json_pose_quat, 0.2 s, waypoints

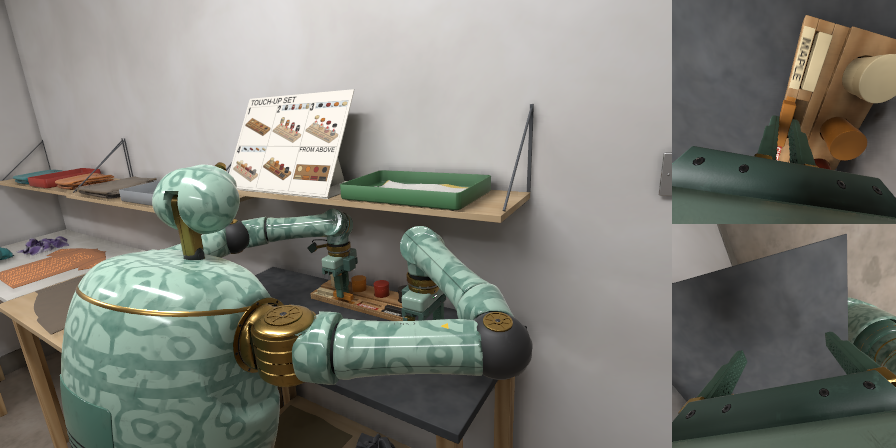R 443 -309 92, 0 0 -100, -100 0 0, 110. L 617 49 49, 0 0 -100, 100 0 0, 15. Base. Camera -309 -704 613, 74 61 -28, 61 -79 -9
{"right": {"position": [0.443, -0.309, 0.092], "rotation": [0.001, -0.709, 0.706, 0.000], "gripper": 0.110}, "left": {"position": [0.617, 0.049, 0.049], "rotation": [0.000, 0.706, 0.709, 0.001], "gripper": 0.015}, "base": [0.000, 0.000, 0.000]}

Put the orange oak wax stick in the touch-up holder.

{"left": {"position": [0.626, 0.048, 0.048], "rotation": [0.001, 0.706, 0.708, 0.002], "gripper": 0.008}}
